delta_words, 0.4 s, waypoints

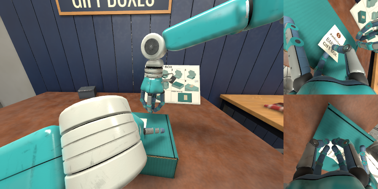R 39 189 322, 0 100 1, -35 1 -94, 13, tips 0 -13 123, 12 0 123, 0 13 123, -13 0 123. L -32 215 235, 2 65 76, 2 -76 65, 13, tips 0 12 123, 95 0 110, 0 -14 124, -94 0 111. Base. Head 0 22. Camera 331, 0 37 93, 100 0 0

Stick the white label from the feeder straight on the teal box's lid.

R left 27 down 14 near 1 ccw 8 open 1t500500500i500500500m500501500r499500500 L right 0 open 1t500500500i502500498m500500500r497500497 B500500500
